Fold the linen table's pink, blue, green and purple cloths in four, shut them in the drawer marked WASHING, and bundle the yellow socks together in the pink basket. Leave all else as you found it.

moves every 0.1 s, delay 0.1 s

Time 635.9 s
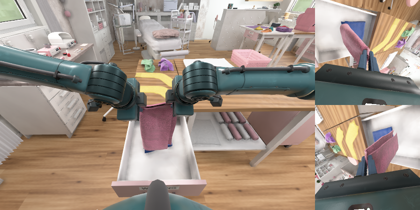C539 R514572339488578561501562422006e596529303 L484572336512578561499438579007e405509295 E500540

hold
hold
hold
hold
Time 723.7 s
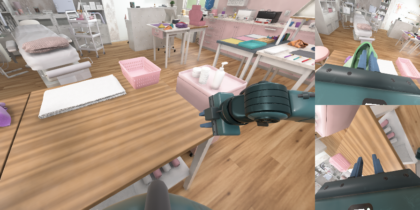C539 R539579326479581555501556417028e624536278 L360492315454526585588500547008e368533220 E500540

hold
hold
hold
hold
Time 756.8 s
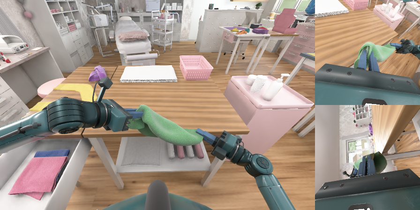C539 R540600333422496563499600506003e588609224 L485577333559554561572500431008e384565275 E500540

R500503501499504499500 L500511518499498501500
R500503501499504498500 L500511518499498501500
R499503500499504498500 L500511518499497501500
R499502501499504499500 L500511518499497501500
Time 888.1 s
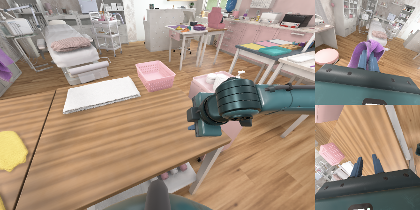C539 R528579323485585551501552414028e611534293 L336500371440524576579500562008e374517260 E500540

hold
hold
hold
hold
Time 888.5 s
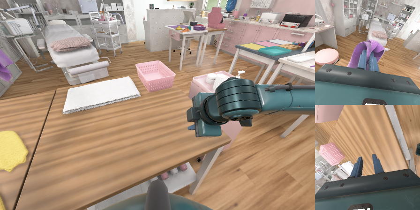C539 R528579323485585551501552414028e611534293 L336500371440524576579500562008e374517260 E500540

hold
hold
hold
hold
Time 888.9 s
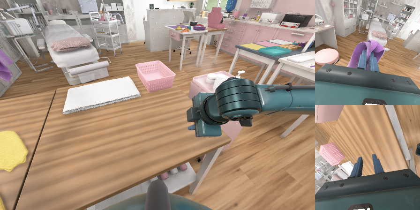C539 R528579323485585551501552414028e611534293 L336500371440524576579500562008e374517260 E500540

hold
hold
hold
hold
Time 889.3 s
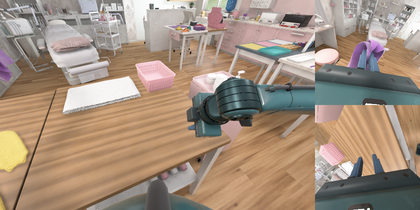C539 R528579323485585551501552414028e611534293 L336500371440524576579500562008e374517260 E500540

hold
hold
hold
hold
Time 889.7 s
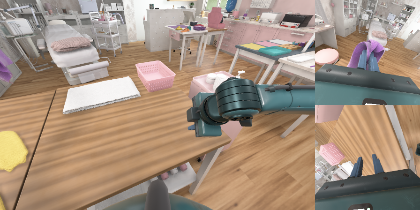C539 R528579323485585551501552414028e611534293 L336500371440524576579500562008e374517260 E500540

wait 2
L502500500500501500500
L510498500500502500500
L521496500500504500500
L534493500500507500500
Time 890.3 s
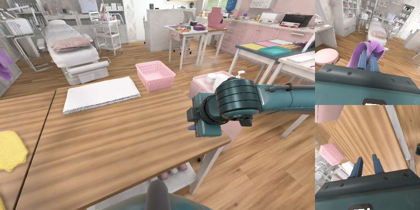C539 R528579323485585551501552414028e611534293 L339500371442524578580500560008e374517259 E500540

L542492500500508500500
L545491500500509500500
L546492500500509500500
L546492500500509500500e502493499
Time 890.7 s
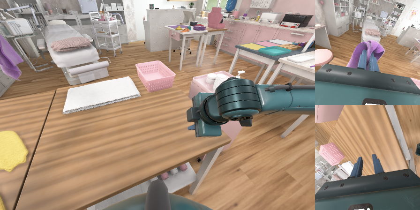C539 R528579323485585551501552414028e611534293 L357497371451524584586500550008e374517258 E500540

L546492500500509500500
L546492499500509500500
L546492499500509500500
L545493500500509500500
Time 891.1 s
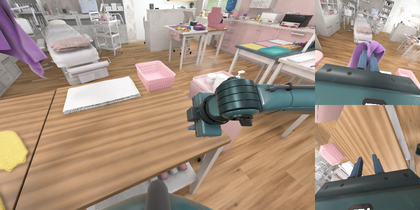C539 R528578323485585551501552414028e611534293 L376493371462524589592500539008e375514259 E500540

L546493500500509500500
L545493499499509500500e506489504
L546492498500509500500e507487505
L546492498500509500500e507489506
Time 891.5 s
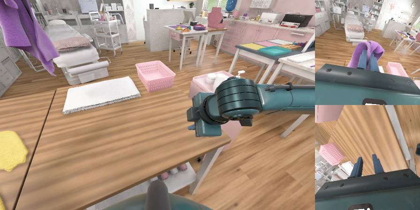C539 R528578323485585551501552414028e611534293 L396490371474524593596500527008e377509261 E500540

L546493499500509500500e508490508
L546493499500509500500e509490508
L546493498500509500500e510489508
L546493497500510500500e511489509
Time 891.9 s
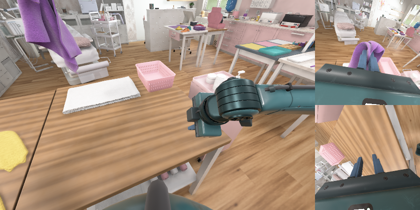C539 R528578323485585551501552414028e611534293 L415487371486524596599500515008e381505265 E500540

L546493497500509500500e511489509
L545493497500509500500e513488510
L546494497500509500500
L546494497500509500500
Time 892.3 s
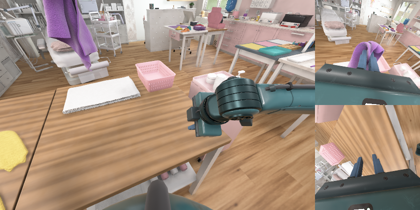C539 R528578323485585551501552414028e611534293 L435484370498524597600500502008e387499269 E500540

L546494497500509500500
L545493497500509499500
L546493497500509499500e518487510
L546494497500509500500
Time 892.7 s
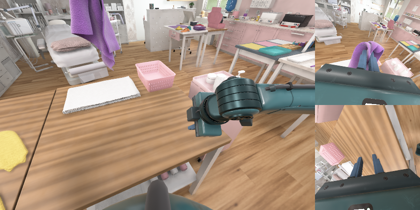C539 R528578323485585551501552414028e611534293 L455481369511524596599499489008e394495274 E500540

L546493496501509500500
L545494496500509500500
L545494496500509500500
L546494496500509500500e523490510
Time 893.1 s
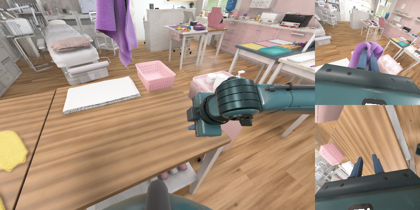C539 R528578323485585551501552414028e611534293 L475479368523525594597500476008e403491280 E500540

L546494495500509500500
L546493495501509500500
L544495495501509500500
L535496496500507499500
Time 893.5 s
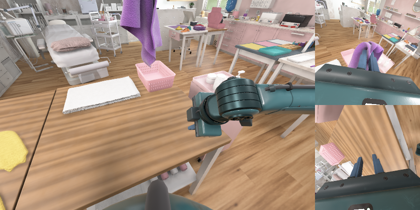C539 R528578323485585551501552414028e611534293 L494476366535524591593500464008e413488284 E500540

L524497497500505499500
L512498499
hold
hold
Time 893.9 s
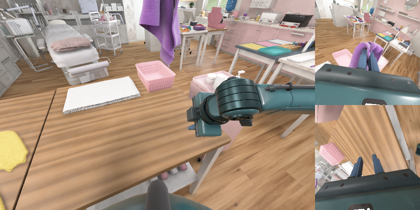C539 R528578323485585551501552414028e611534293 L503475365540524588591499459008e417487286 E500540

hold
hold
hold
hold
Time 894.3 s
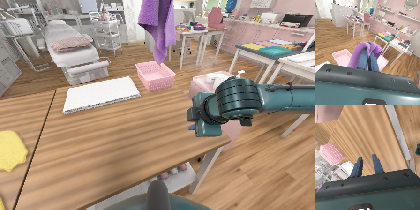C539 R528578323485585551501552414028e611534293 L503475365540524588591499459008e417487286 E500540

hold
hold
hold
B495498505
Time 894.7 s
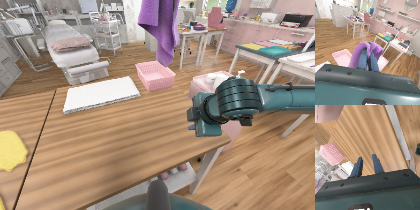C539 R528578323485585551501552414028e611534293 L503475365540524588591499459008e417487286 E500540

B485495518
B471490534
B458485548
L500498496 B449480558
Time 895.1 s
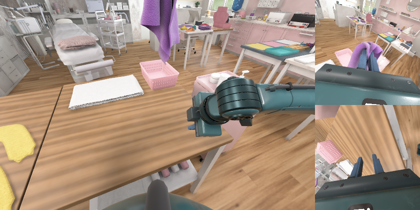C539 R528579323485585551501551414028e611534292 L503475366540524588591499459008e417487281 E500540

B445478564
B443477566
B446479563
B452481556
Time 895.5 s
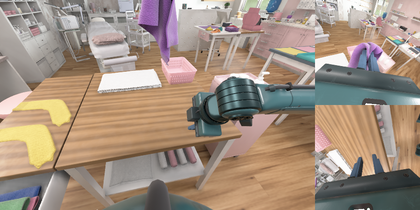C539 R528578323486585551501551414028e611534292 L503475365540524588591499458008e417487281 E500540

L501500501500499501500 B461485545
B473490532
B487496516
hold
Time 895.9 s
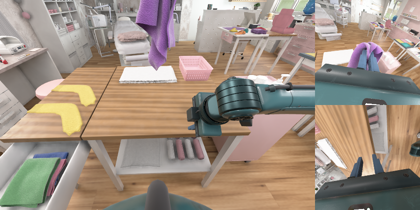C539 R528578323485585551501552414028e611534293 L503475365540524589591500459008e417487286 E500540

hold
hold
hold
hold
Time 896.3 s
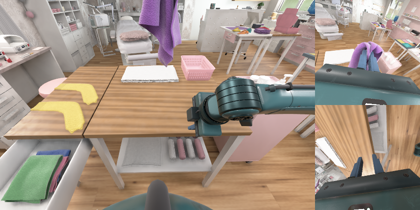C539 R528578323485585551501552414028e611534293 L503475365540524589591500459008e417487286 E500540

hold
hold
hold
hold
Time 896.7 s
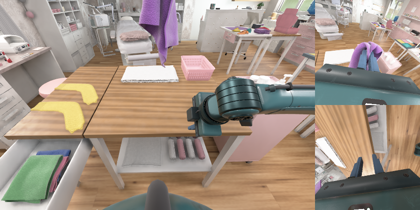C539 R528578323485585551501552414028e611534293 L503475365540524589591500459008e417487286 E500540

hold
hold
hold
hold
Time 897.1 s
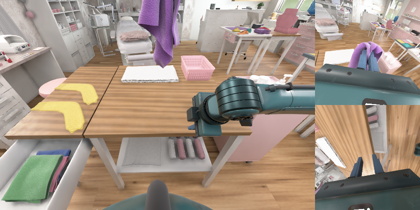C539 R528578323485585551501552414028e611534293 L503475365540524589591500459008e417487286 E500540

hold
hold
hold
hold
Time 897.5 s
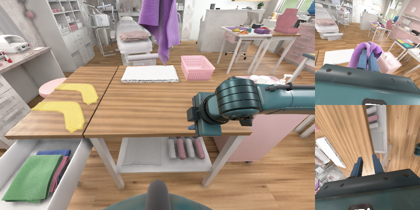C539 R528578323485585551501552414028e611534293 L503475365540524589591500459008e417487286 E500540

hold
hold
hold
hold
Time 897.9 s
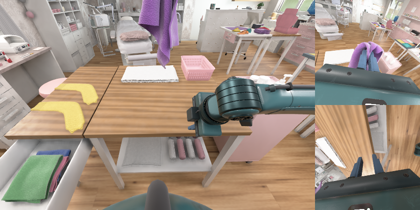C539 R528578323485585551501552414028e611534293 L503475365540524589591500459008e417487286 E500540

hold
hold
hold
hold
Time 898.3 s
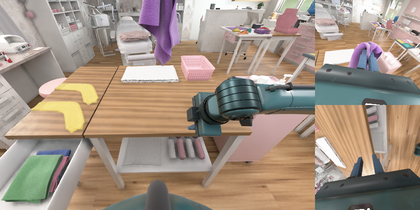C539 R528578323485585551501552414028e611534293 L503475365540524589591500459008e417487286 E500540

hold
hold
hold
hold
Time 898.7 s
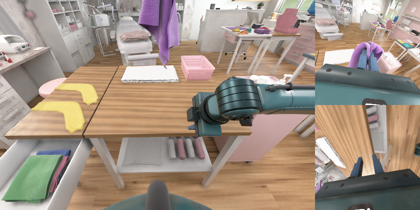C539 R528578323485585551501552414028e611534293 L503475365540524589591500459008e417487286 E500540

hold
hold
hold
hold
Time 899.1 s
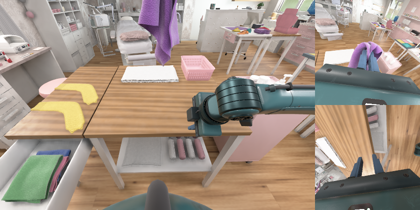C539 R528578323485585551501552414028e611534293 L503475365540524589591500459008e417487286 E500540

hold
hold
hold
hold
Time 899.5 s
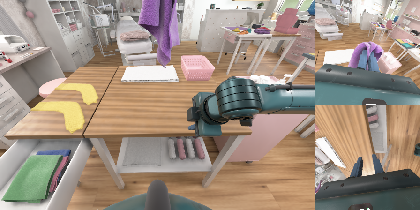C539 R528578323485585551501552414028e611534293 L503475365540524589591500459008e417487286 E500540

hold
hold
hold
hold
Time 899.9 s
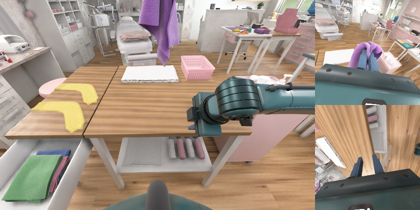C539 R528578323485585551501552414028e611534293 L503475365540524589591500459008e417487286 E500540

hold
hold
hold
hold
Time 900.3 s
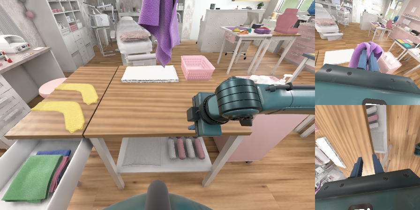C539 R528578323485585551501552414028e611534293 L503475365540524589591500459008e417487286 E500540

hold
hold
hold
hold
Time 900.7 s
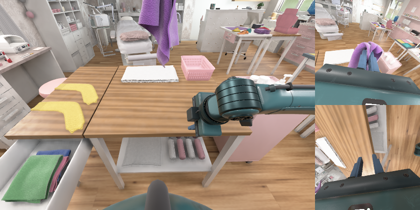C539 R528578323485585551501552414028e611534293 L503475365540524589591500459008e417487286 E500540

hold
hold
hold
hold
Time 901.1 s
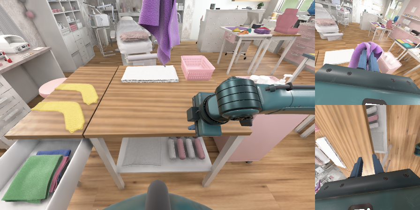C539 R528578323485585551501552414028e611534293 L503475365540524589591500459008e417487286 E500540

hold
hold
hold
hold
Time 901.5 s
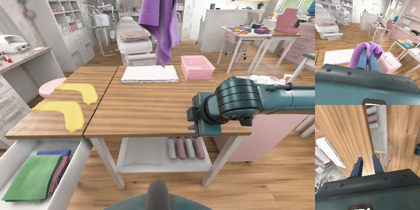C539 R528578323485585551501552414028e611534293 L503475365540524589591500459008e417487286 E500540

hold
hold
hold
hold
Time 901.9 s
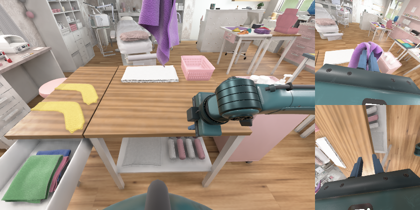C539 R528578323485585551501552414028e611534293 L503475365540524589591500459008e417487286 E500540

hold
hold
hold
hold
